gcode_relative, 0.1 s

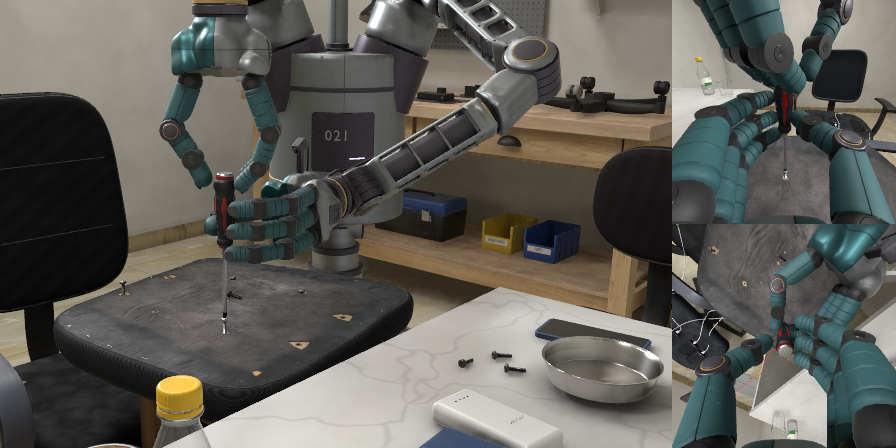R 821 -246 229, 1 1 -100, 6 100 1, 38, tips 0 -34 232, 37 30 234, 0 33 235, -37 31 234. L 827 -239 139, 74 -67 -1, -67 -74 0, 19, tips 0 25 231, 37 -27 235, 0 -22 235, -37 -17 235. Camera 2074 -178 461, -97 8 -25, 8 100 1

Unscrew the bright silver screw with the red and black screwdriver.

T1 G91 G1 X1.7 Y2.6 Z-0.1 A0.4 B-0.1 C-10.8 S36.5
T2 G91 G1 X0.0 Y0.1 Z0.0 A0.0 B0.0 C0.0 S4.6
